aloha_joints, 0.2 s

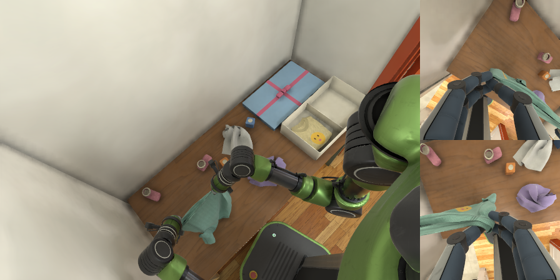R joints -16 -13 131 27 -85 129, 407 -88 310, 16 -4 -99, -36 -93 -2, 0, tips 0 -5 146, 12 6 148, -12 4 147. L joints -2 -5 122 39 -92 117, 466 131 309, 15 -4 -99, 29 -95 8, 0, tips 0 1 144, 12 -5 146, -12 -1 146. Torso joints 795. Base. Camera 185 80 1257, 35 -29 -89, -83 -54 -15
[-0.040, -0.081, 2.131, 0.682, -1.599, 2.045, 0.00, 0.000, 0.001, 0.144, 0.012, -0.005, 0.146, -0.012, -0.001, 0.146, -0.282, -0.224, 2.279, 0.466, -1.475, 2.254, 0.00, 0.000, -0.005, 0.146, 0.012, 0.006, 0.148, -0.012, 0.004, 0.147, 0.795, 0.000, 0.000, 0.000]

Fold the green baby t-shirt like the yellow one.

[-0.063, -0.010, 1.950, 0.669, -1.516, 2.003, 0.00, 0.000, -0.020, 0.131, 0.012, 0.012, 0.137, -0.012, 0.014, 0.137, -0.215, -0.159, 2.117, 0.514, -1.430, 2.165, 0.00, 0.000, 0.021, 0.131, 0.012, -0.015, 0.137, -0.012, -0.016, 0.137, 0.795, 0.000, 0.000, 0.000]
